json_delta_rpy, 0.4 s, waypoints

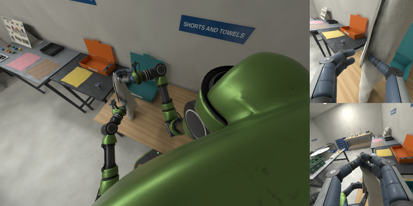R 558 -110 506, 70 71 -9, 69 -71 -17, 0, tips 0 -7 142, 12 7 144, -12 5 144. L 561 -41 293, 93 -23 -28, -24 -97 0, 30, tips 0 24 145, 12 -23 146, -12 -23 146. Base. Head -35 60. Camera 88 -39 935, 41 -29 -87, -57 -82 0

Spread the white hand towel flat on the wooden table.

{"right": {"position": {"x": -0.1, "y": 0.2, "z": 0.2}, "thumb": {"thumb_x": 0.0, "thumb_y": 19.9, "thumb_z": -11.6}, "index": {"index_x": 0.0, "index_y": -16.0, "index_z": -8.1}, "middle": {"middle_x": 0.0, "middle_y": -15.0, "middle_z": -7.9}}, "left": {"position": {"x": -0.1, "y": 0.0, "z": 0.0}, "grip": 0.24, "thumb": {"thumb_x": 0.0, "thumb_y": 0.5, "thumb_z": 0.3}, "index": {"index_x": 0.0, "index_y": 0.3, "index_z": -0.4}, "middle": {"middle_x": 0.0, "middle_y": 0.3, "middle_z": -0.4}}, "base": {"forward": -0.1, "left": -0.1, "turn_left": 0.0}, "head": {"pan": 0.1, "tilt": 0.0}}
